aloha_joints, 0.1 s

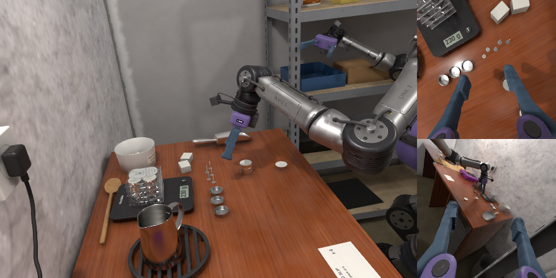R joints 35 29 -18 97 -64 74 -73, 495 -110 256, -3 100 -7, 96 4 26, 100. L joints 19 64 -9 104 52 -91 -136, 485 520 112, 33 19 -93, 48 -88 -1, 64. Torso joints 164. Camera -30 1200 541, 59 -69 -42, -78 -62 -10
[0.332, 1.112, -0.151, 1.819, 0.907, -1.595, -2.382, 0.64, 0.605, 0.504, -0.315, 1.688, -1.125, 1.297, -1.267, 1.00, 0.164]

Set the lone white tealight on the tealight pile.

[0.217, 1.135, -0.105, 1.975, 0.947, -1.605, -2.325, 0.64, 0.604, 0.504, -0.315, 1.689, -1.126, 1.296, -1.267, 1.00, 0.165]
